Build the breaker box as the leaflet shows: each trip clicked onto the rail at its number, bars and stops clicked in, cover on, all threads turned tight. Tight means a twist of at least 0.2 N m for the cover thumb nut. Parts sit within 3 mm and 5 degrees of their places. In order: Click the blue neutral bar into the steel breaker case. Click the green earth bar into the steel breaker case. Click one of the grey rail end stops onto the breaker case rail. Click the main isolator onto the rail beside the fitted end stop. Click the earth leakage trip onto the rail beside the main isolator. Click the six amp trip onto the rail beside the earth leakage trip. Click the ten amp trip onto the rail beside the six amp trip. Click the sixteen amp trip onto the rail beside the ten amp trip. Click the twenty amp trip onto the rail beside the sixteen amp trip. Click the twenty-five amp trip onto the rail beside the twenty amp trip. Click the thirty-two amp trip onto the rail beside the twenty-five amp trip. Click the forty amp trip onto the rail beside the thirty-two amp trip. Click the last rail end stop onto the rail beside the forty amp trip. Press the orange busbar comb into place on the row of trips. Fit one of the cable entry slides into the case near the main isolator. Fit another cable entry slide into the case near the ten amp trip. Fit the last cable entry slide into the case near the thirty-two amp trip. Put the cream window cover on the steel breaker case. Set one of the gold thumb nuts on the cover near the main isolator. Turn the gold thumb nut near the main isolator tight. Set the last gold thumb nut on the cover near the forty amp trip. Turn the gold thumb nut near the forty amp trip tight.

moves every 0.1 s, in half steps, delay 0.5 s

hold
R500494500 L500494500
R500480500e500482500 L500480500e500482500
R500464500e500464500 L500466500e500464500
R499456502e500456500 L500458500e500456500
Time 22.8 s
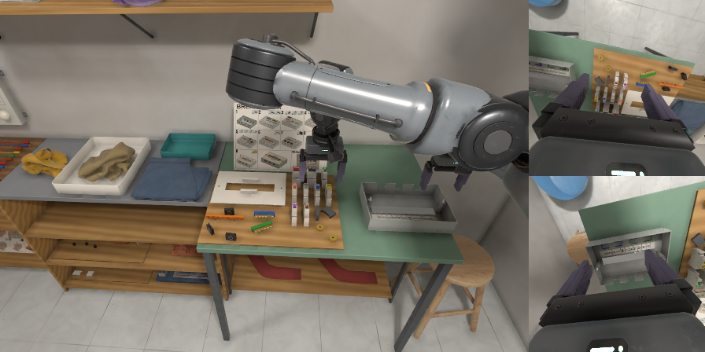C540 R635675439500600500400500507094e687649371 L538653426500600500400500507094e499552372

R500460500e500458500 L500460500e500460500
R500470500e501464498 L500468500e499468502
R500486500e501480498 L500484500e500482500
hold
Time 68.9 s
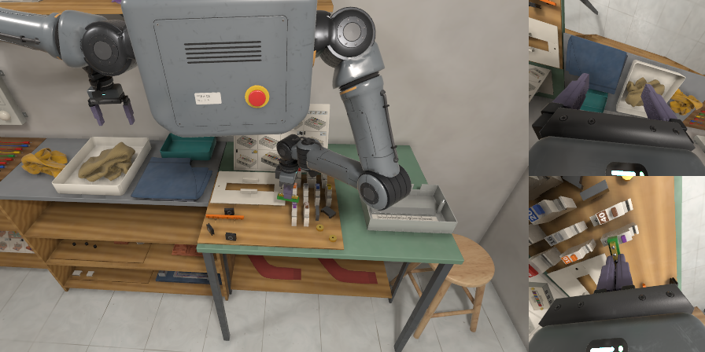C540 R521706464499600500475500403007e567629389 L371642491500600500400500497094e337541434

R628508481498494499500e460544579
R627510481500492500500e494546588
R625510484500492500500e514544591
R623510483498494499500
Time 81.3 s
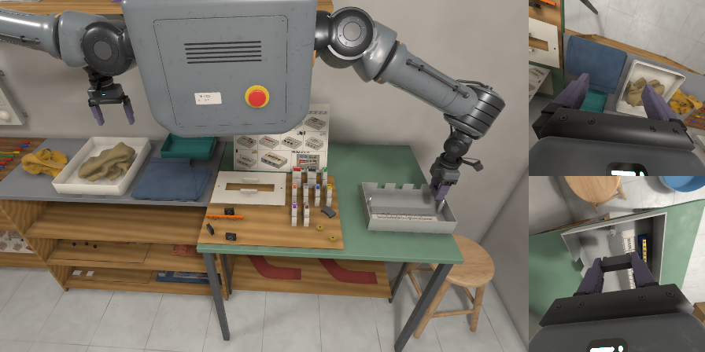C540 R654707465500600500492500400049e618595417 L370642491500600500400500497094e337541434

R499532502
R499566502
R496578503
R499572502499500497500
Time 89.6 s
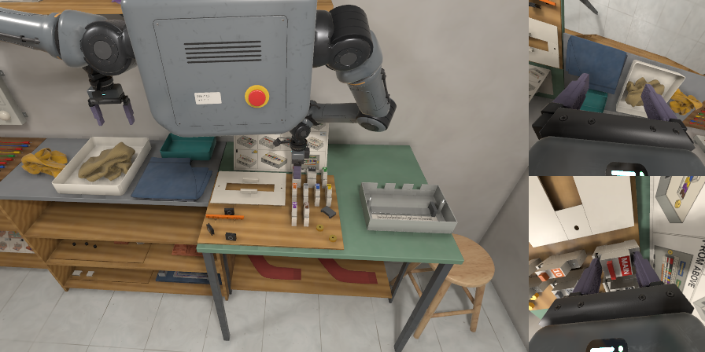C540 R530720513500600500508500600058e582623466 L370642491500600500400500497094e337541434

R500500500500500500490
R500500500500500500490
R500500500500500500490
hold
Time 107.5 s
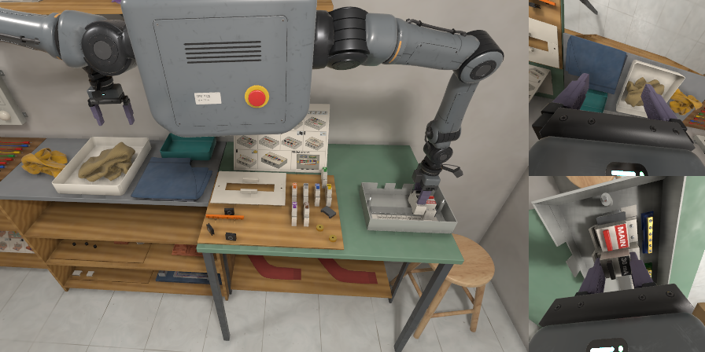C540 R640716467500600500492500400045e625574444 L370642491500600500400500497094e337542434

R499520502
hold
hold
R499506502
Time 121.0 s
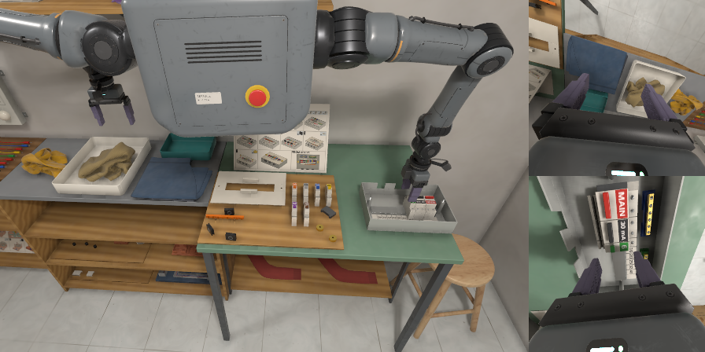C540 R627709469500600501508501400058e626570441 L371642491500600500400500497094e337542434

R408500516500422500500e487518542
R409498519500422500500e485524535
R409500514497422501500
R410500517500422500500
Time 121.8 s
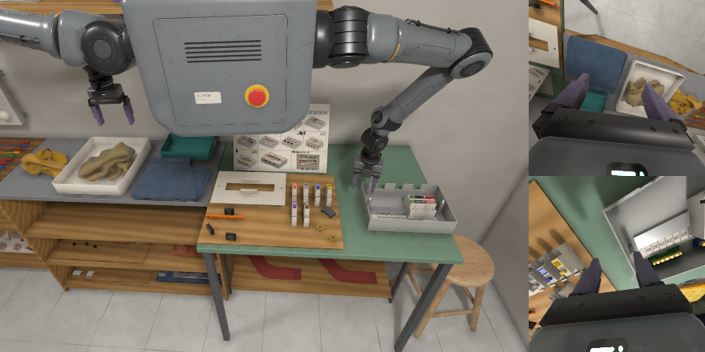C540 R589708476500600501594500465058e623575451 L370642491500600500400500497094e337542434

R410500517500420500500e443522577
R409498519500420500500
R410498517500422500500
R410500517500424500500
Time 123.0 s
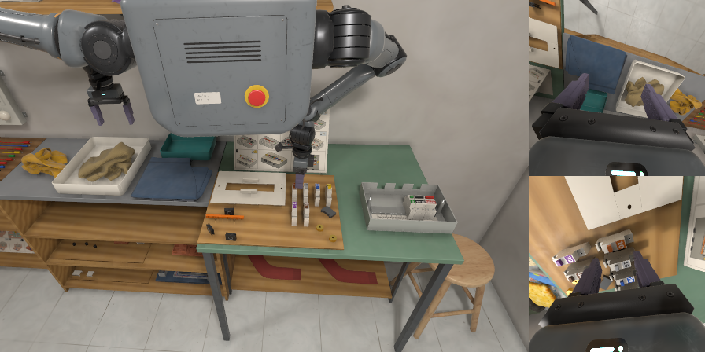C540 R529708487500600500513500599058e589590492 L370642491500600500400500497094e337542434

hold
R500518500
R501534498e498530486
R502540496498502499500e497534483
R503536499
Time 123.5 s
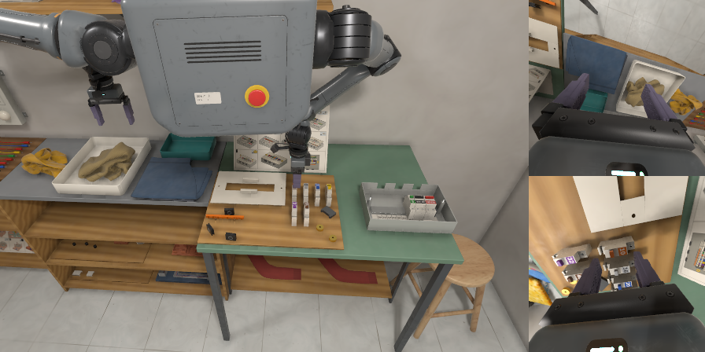C540 R527708487500600500507500600058e586590494 L370642491500600500400500497094e337542434

R499532502
R500528500
R501516498
hold
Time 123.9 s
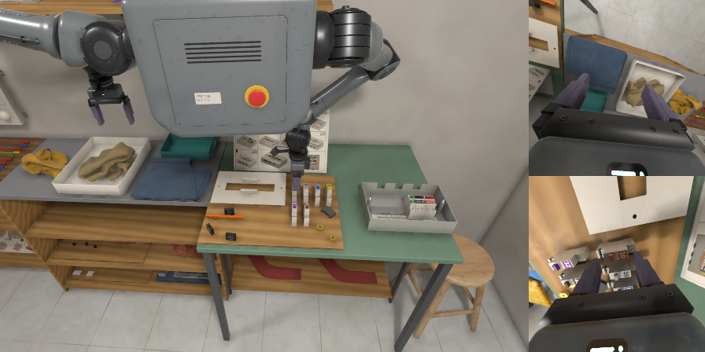C540 R527713487500600500507500600058e585593493 L370642491500600500400500497094e337542434

R500500500
R500500500500500500460
R500500500500500500460
R500500500500500500460
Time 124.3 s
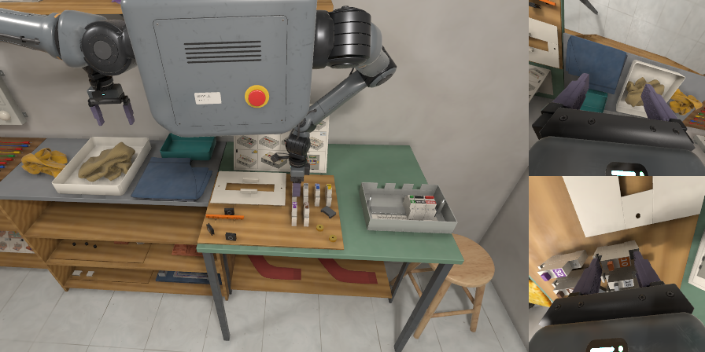C540 R527720487500600500508500600058e583598491 L370642491500600500400500497094e337542434

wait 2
R500500500500500500460
R500500500500500500490
R500500500500500500490
R500500500500500500490
hold
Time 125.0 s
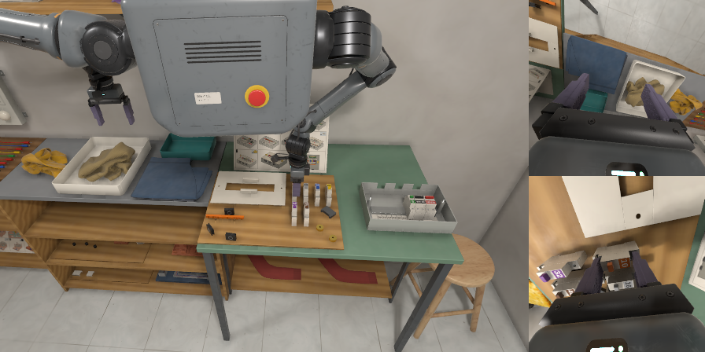C540 R527720487500600500508500600046e583598491 L370642491500600500400500497094e337542434

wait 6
R500468500
R500432500
R505404503500504500500
R514396498500512500500
R545428490500538500500
R571468485498564499500
R585492480498576499500
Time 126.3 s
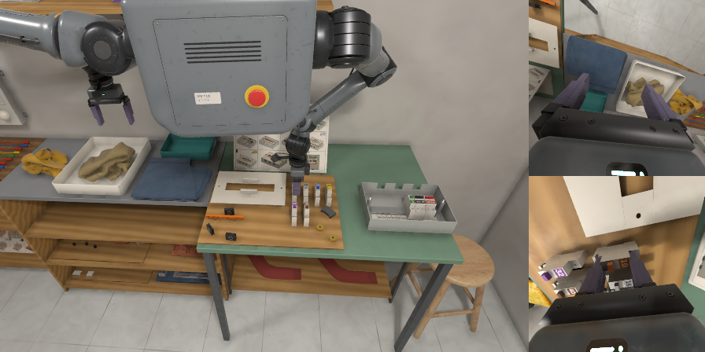C540 R527717486500600499508501600044e584597491 L370642491500600500400500497094e337542434

R586500483500578500500
R586502483500576500500e563476428
R586502483500576500500e556472429
R585502485500578500500
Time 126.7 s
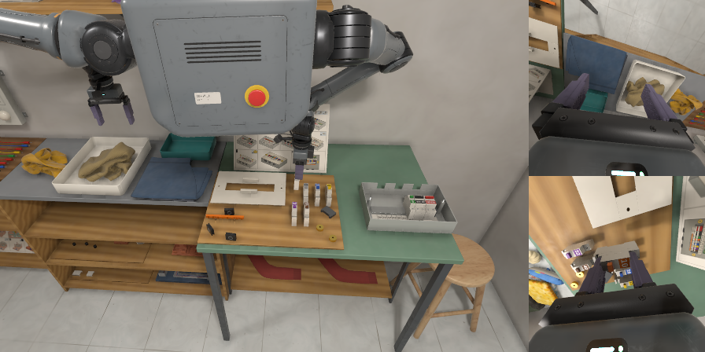C540 R532698486500600500522500598044e595586489 L370642491500600500400500497094e337542434

R586504483500578500500
R587502484500576500500
R586502483500576500500
R585502485500576500500
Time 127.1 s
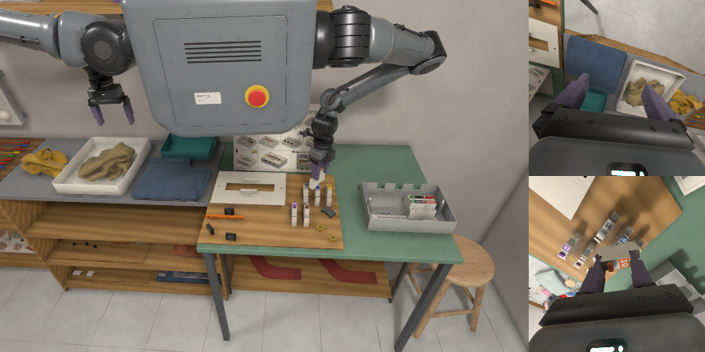C540 R550697482500600500572501570044e610582474 L370642491500600500400500497094e337542434

R586502483500578500500
R585500485500578500500
R586502483500576500500
R585502485500576500500
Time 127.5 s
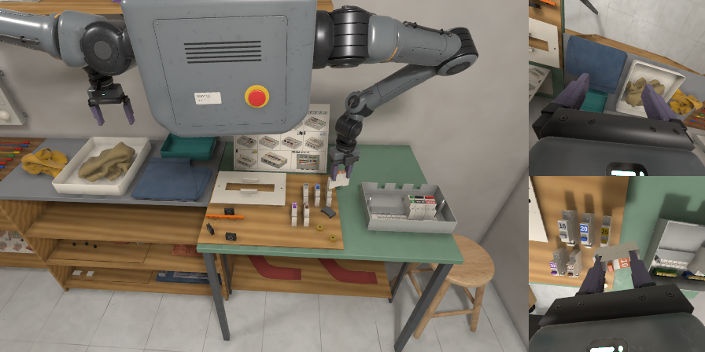C540 R569698479499600500598501517044e621576457 L370642491500600500400500497094e337542434

R586502483500576500500
R586502483500578500500
R586502483500578500500
R585502485500576500500
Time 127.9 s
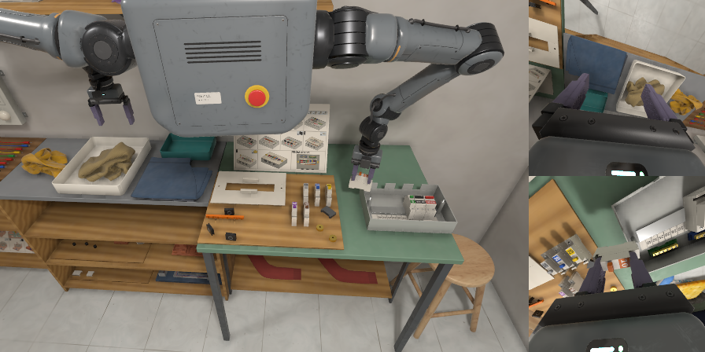C540 R588698475499600500591501459044e625570444 L370642491500600500400500497094e337542434

R581502483498572499500
R565500489498560499500
R546500491501544498500
R525500494501522498500
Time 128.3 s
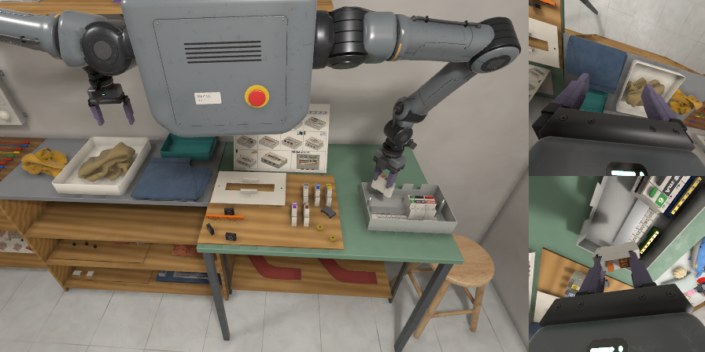C540 R607699471499600500553501415044e627565436 L370642491500600500400500497094e337542434

R508500497500506500500
hold
R499500502500500500500
hold
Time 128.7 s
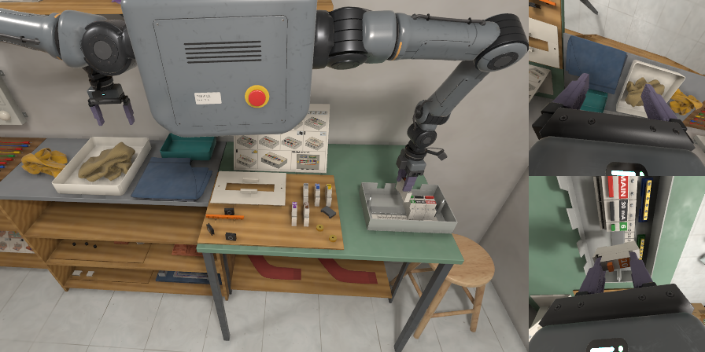C540 R624699468499600500502500400044e628563433 L370642491500600500400500497094e337542434

R500504500
R500532500
R497562501
R497576501e488552558
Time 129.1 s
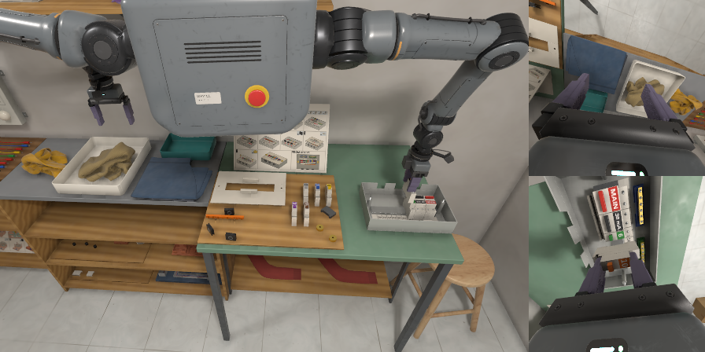C540 R627699468499600501492501400044e628563432 L370642491500600500400500497094e337542434

R503574499
R505554503
R504538497
R503528499
R500524500
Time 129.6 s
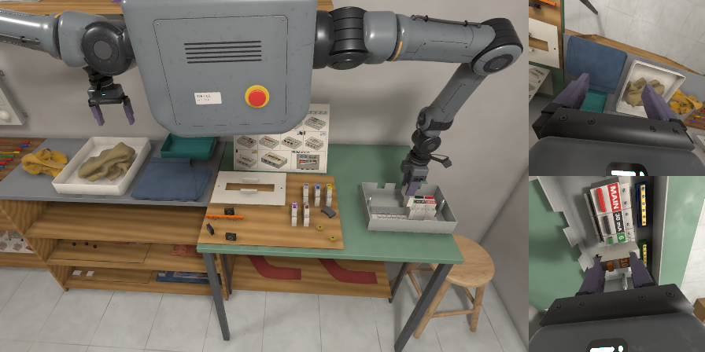C540 R627706468499600501492501400044e627567437 L370642491500600500400500497094e337542434

R499520502
R499522502
hold
hold
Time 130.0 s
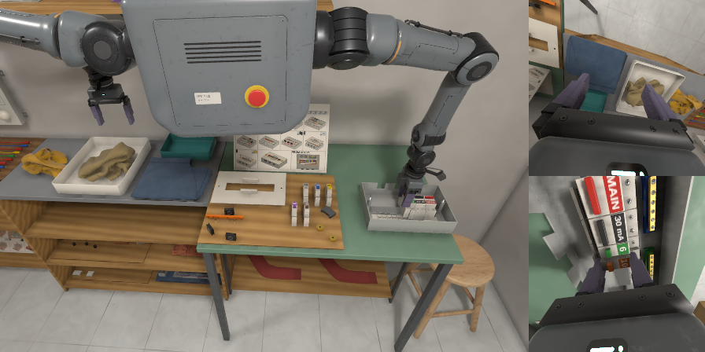C540 R627719468499600501492501400044e624577447 L370642491500600500400500497094e337542434

R499508502
R499496502
R499492502500500500500
hold
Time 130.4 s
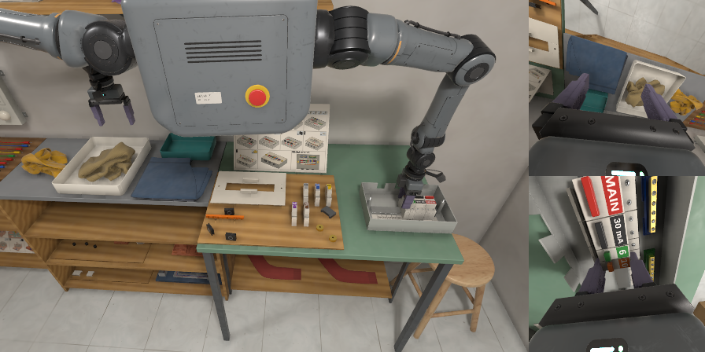C540 R627720468499600500492500400044e623578447 L371643491500600500400500497094e337542434

hold
hold
R499494502500500500514
hold
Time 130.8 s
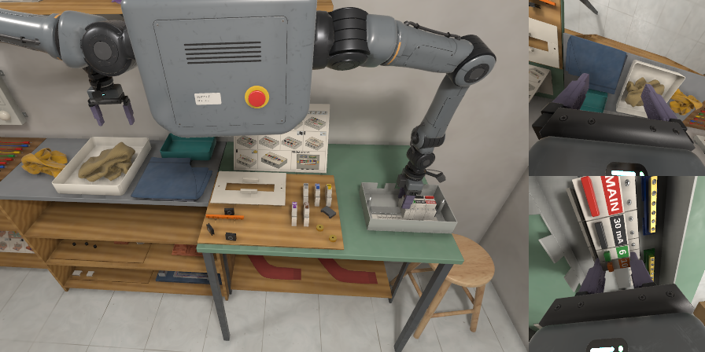C540 R627720468500600500492500400044e623578447 L370642491500600500400500497094e337542434

hold
hold
hold
hold
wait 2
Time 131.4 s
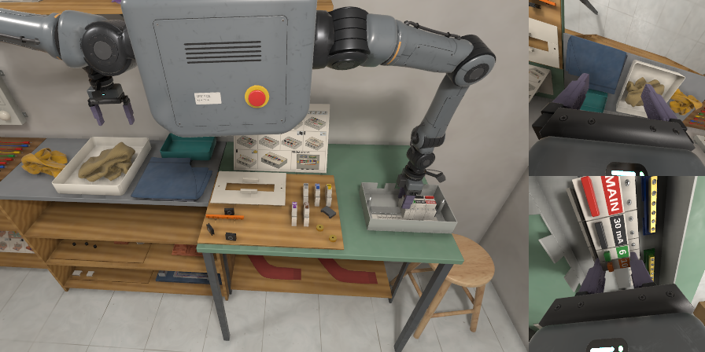C540 R627720468500600500492500400044e623578447 L370642491500600500400500497094e337542434

R500466500
R495436502500494500500
R472444507500468500500
R439470511500440500500
R423490517500426500500
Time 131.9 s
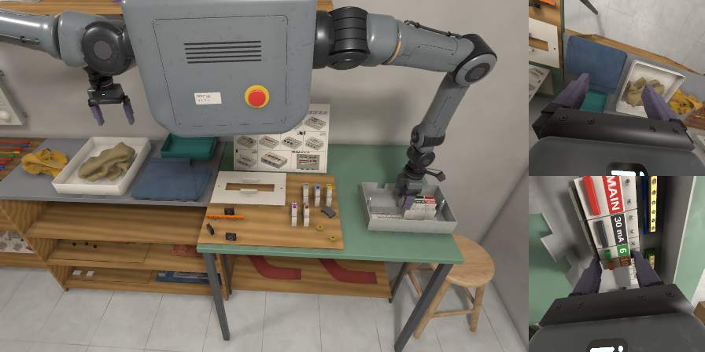C540 R627720468500600500492500400058e623577447 L370642491500600500400500497094e337542434

R423498517500422500500
R422500516500420500500
R422500516500420500500
R423500517500422500500e490514535
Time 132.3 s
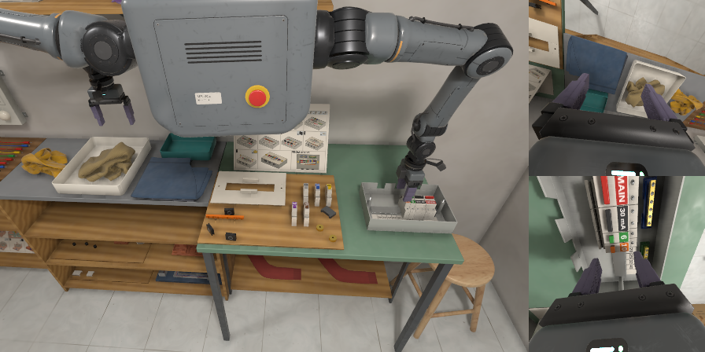C540 R623709469500600500509500400058e626570441 L371642491500600500400500497094e337542434

R423500517500422500500
R423500517500422500500
R422500514500422500500
R422498516500422500500
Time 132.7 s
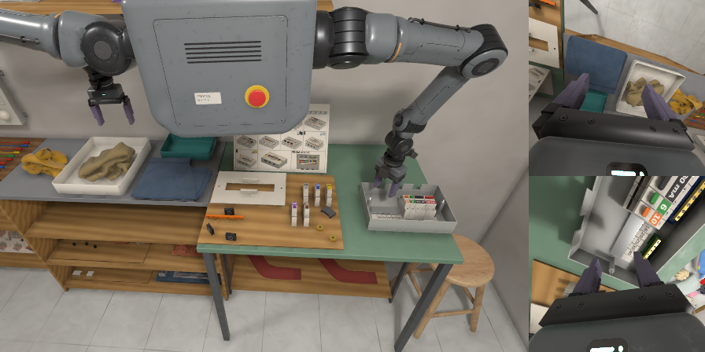C540 R606709472500600500563500423058e625571443 L370642491500600500400500497094e337542434

R422500516500422500500
R422500516500422500500
R423500517500422500500
R423500517500422500500
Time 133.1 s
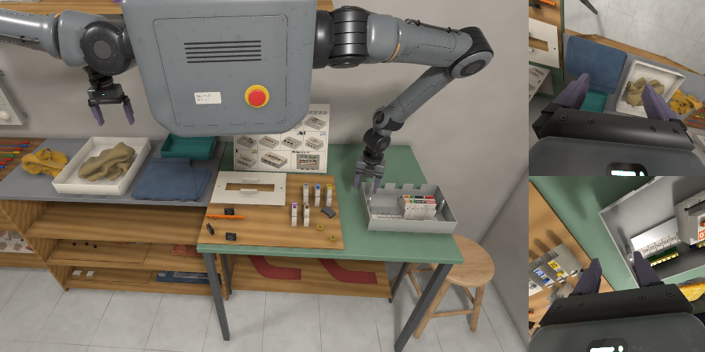C540 R589709476500600500596500472058e623574451 L370642491500600500400500497094e337542434

R422500516500422500500
R422498516500422500500
R423498517500422500500e458528546
R424500515500422500500
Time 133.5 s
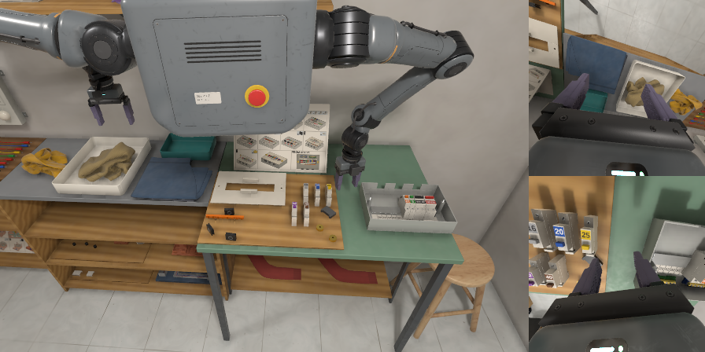C540 R571708479500600500595500531058e618579461 L370642491500600500400500497094e337542434

R427502514500424500500
R439500516500438500500
R456498508500456500500
R479498503500478500500
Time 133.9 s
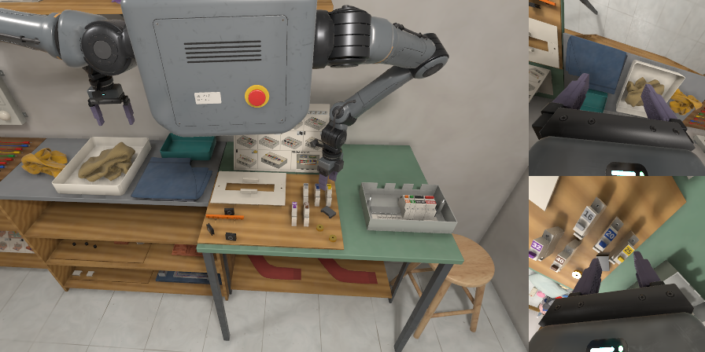C540 R554708483500600500561500580058e610584474 L370642491500600500400500497094e337542434

hold
hold
hold
R500518500
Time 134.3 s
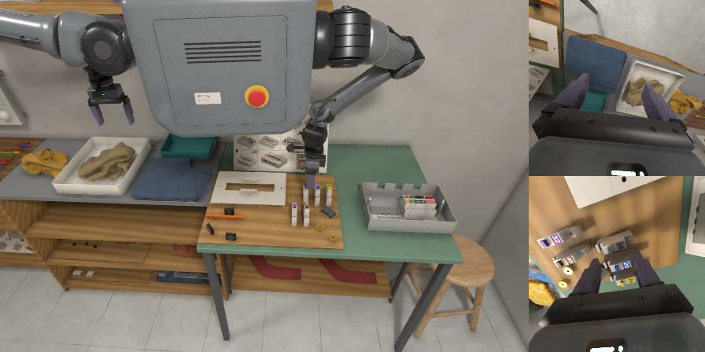C540 R540708486500600501513499599058e599589484 L370642491500600500400500497094e337542434

R501536498498500499500
R502540496
R501536498
R502532501
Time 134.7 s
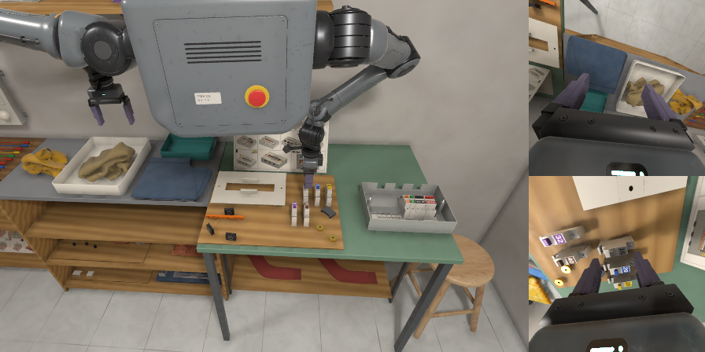C540 R538708486500600501508499600058e596589486 L370642491500600500400500497094e337542434

R500528500
R500516500
hold
hold
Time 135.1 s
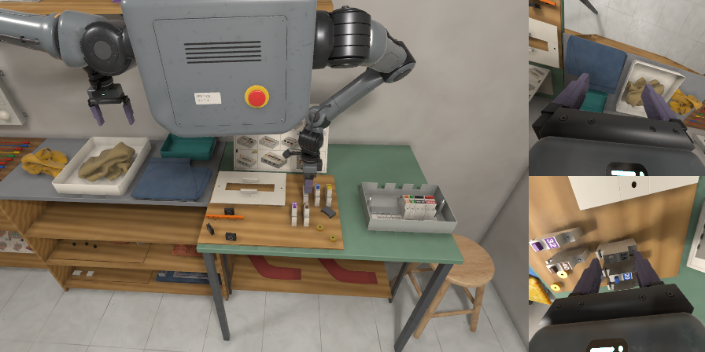C540 R539715486500600500508500600058e594593486 L370642491500600500400500497094e337542434

R500500500500500500460
R500500500500500500460
R500500500500500500460
hold
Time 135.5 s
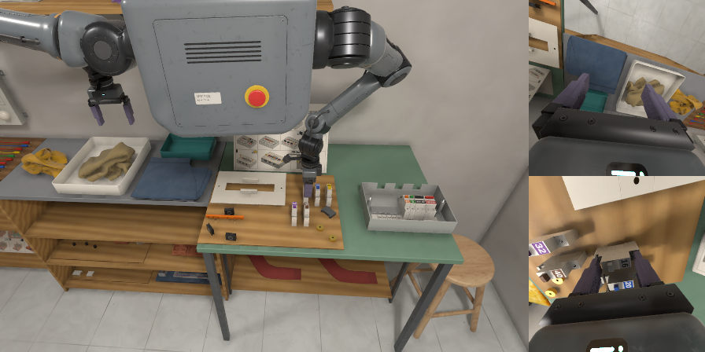C540 R538720486500600500508500600058e592596486 L370642491500600500400500497094e337542434

hold
R500500500500500500460
R500500500500500500490
R500500500500500500490
R500500500500500500490
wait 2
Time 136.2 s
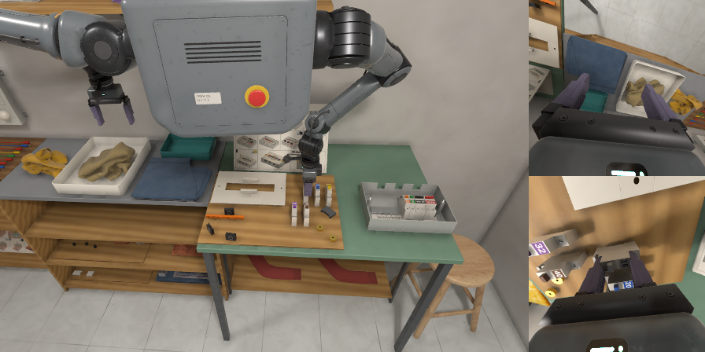C540 R538720486500600500508500600045e592596486 L370642491500600500400500497094e337542434

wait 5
R500468500
R502432501
R506404501500504500500
R512396497500514500500
R536428490500538500500e551452471
R560468486500564500500
R571492485497576501500
R572500483497578501500
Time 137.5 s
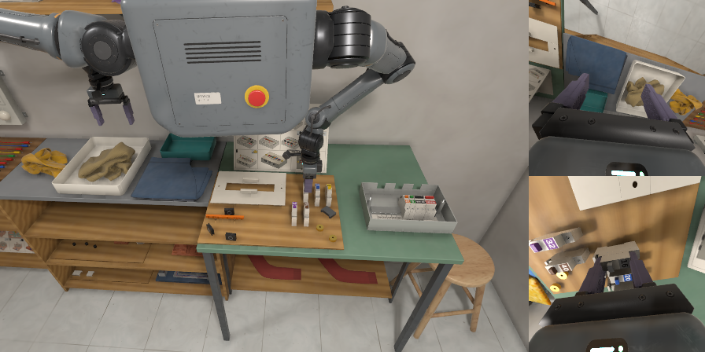C540 R539713486500600500508500600044e595592486 L370642491500600500400500497094e337542434

R571502485500578500500
R572504483501576498500
R571502485500576500500
R572502483500576500500
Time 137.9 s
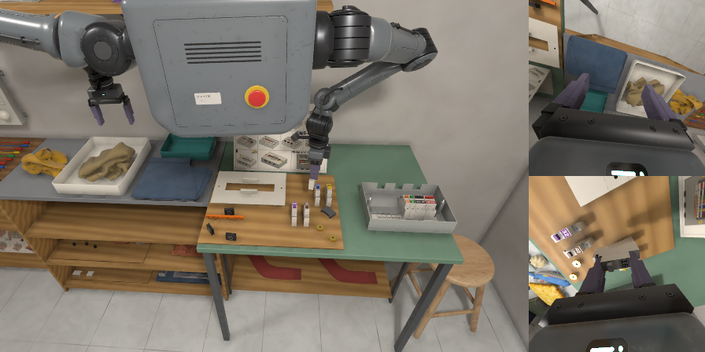C540 R546697484500600500535500594044e606582479 L370642491500600500400500497094e337542434

R573502486500576500500
R571502485500578500500
R571502485500578500500
R571502485500576500500
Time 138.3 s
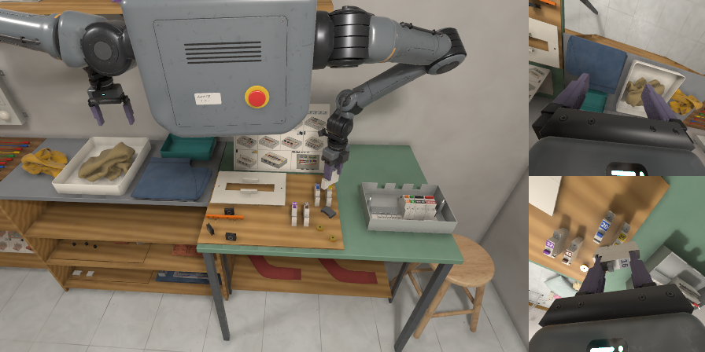C540 R562697481500600500581500558044e617578464 L370642491500600500400500497094e337542434

R572502483500576500500
R571502485500576500500
R571502485500576500500
R571500485500578500500
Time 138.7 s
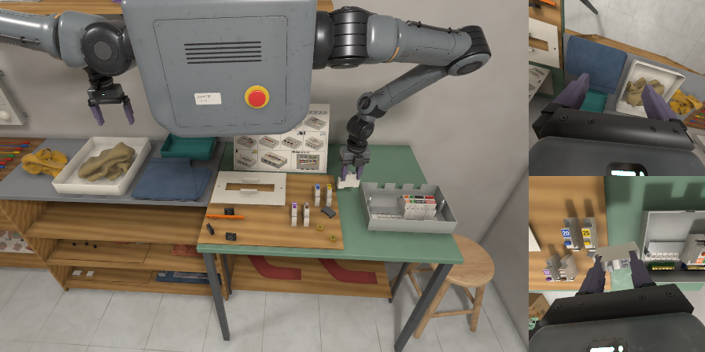C540 R578698477499600500600501503044e623573451 L370642491500600500400500497094e337542434

R572500483500578500500
R571502485500576500500
R571502485500576500500
R569502484498574499500
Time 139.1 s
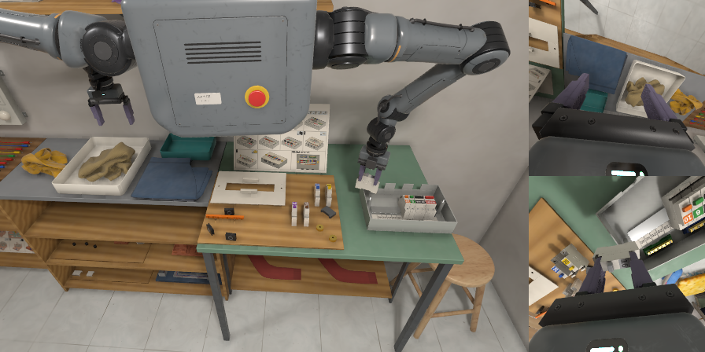C540 R594699474499600500585501447044e626569441 L370642491500600500400500497094e337542434

R556500489500560500500
R539500492500542500500
R520500494498522499500
R505500498501508498500
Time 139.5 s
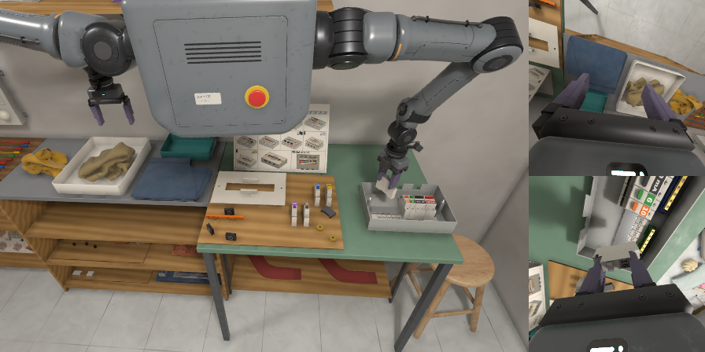C540 R609699471499600501540501408044e627565435 L370642491500600500400500497094e337542434

hold
R500500500500500500500
hold
R499504502
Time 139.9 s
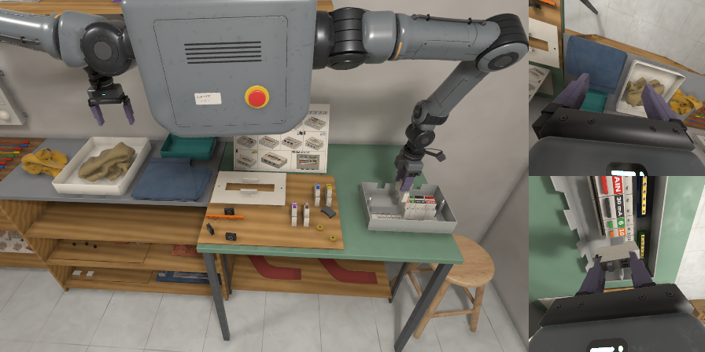C540 R622699468499600501496501400044e628563433 L370642491500600500400500497094e337542434

R500532500
R500564500
R500576500498500499500
R500572500
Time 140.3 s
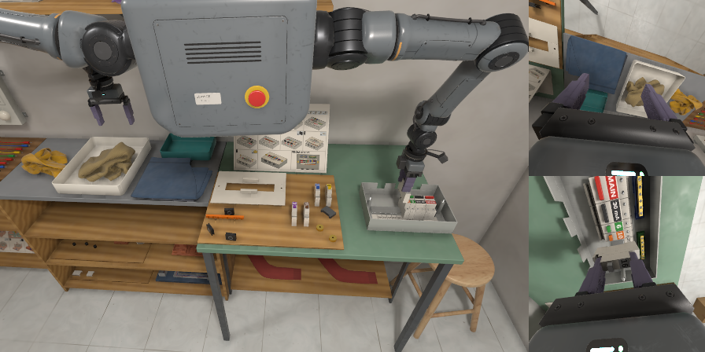C540 R622699468500600501492501400044e628563433 L370642491500600500400500497094e337542434

R502556501
R503540499500500500500
R503528499
R503522499
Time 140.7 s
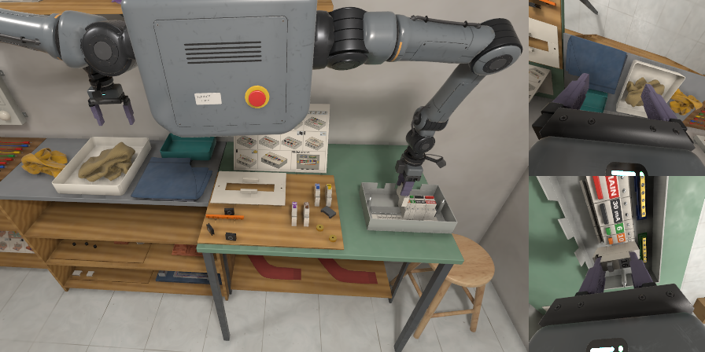C540 R622707468499600501492501400044e627568437 L370642491500600500400500497094e337542434

R501520503
R499520502
R499522502
hold
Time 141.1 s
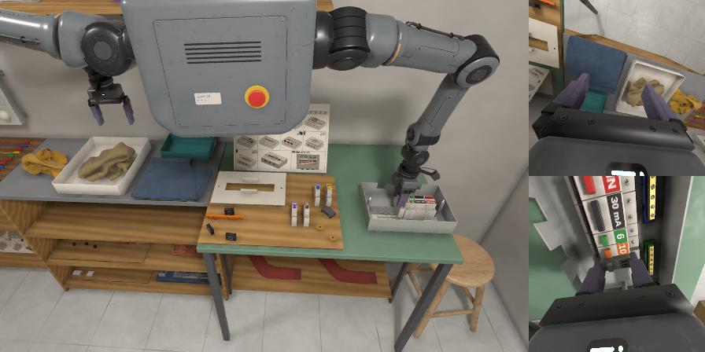C540 R623720468499600500492500400044e624578445 L370642491500600500400500497094e337542434

hold
R499508502
R499496502
R499494502
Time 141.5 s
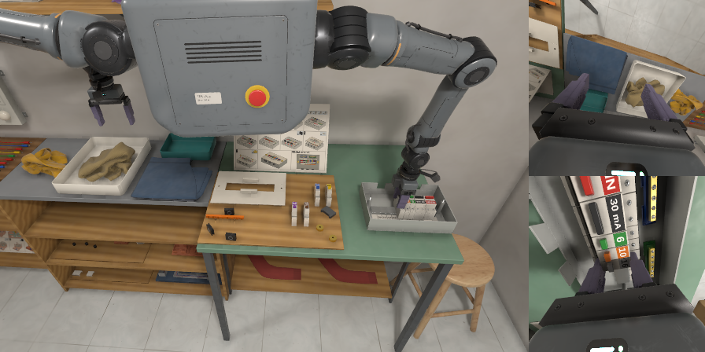C540 R623720468499600500492500400044e623579446 L371643491500600500400500497094e337542434

R501492503
hold
hold
R501494503500500500514
hold
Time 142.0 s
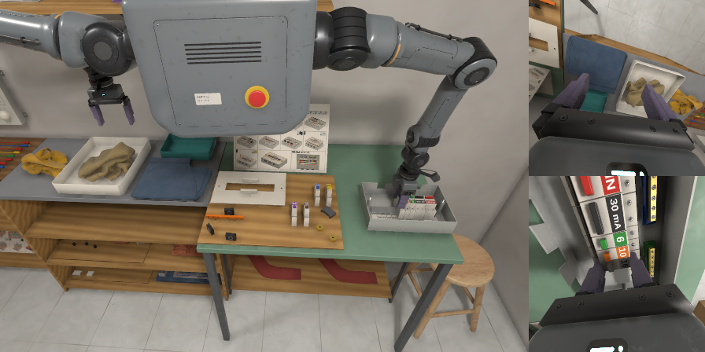C540 R623720468499600500492500400044e623579445 L370642491500600500400500497094e337542434

hold
hold
hold
R499500497
hold
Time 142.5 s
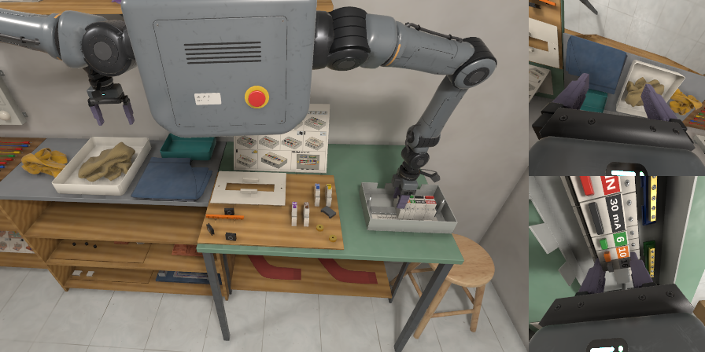C540 R623720468499600500492500400044e623579445 L370642491500600500400500497094e337542434

hold
R501466498
R493434501
R455444512
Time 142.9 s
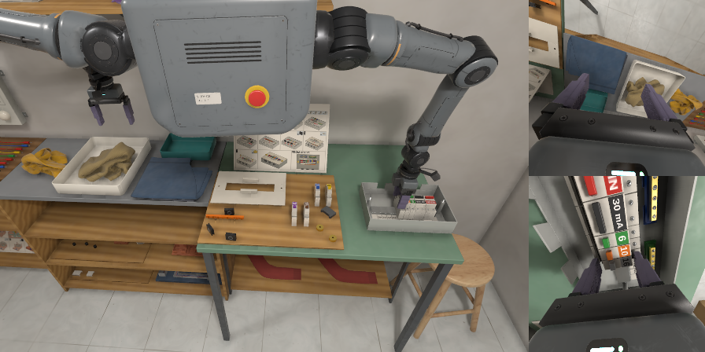C540 R623720469499600500492500400058e624578445 L370642491500600500400500497094e337542434

R405472523
R378490528
R378496528500498500500
R376500527e483532550
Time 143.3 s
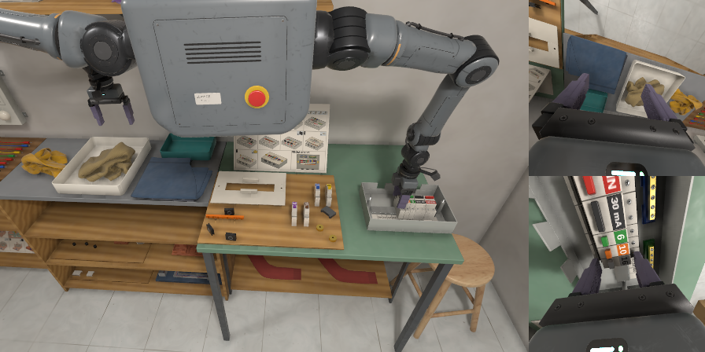C540 R622717468499600500492500400058e624576444 L370642491500600500400500497094e337542434

R375500529e478534560
R376500532
R378500528
R378500528
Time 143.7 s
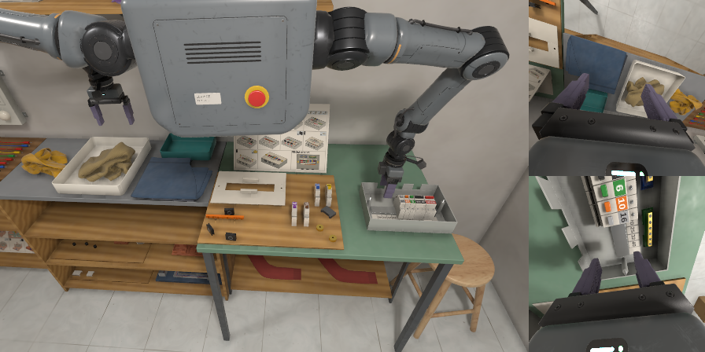C540 R606708472500600500492500400058e625572442 L370642491500600500400500497094e337542434

R382500528
R405500523
R432500517e462524546
R465500508e478512527
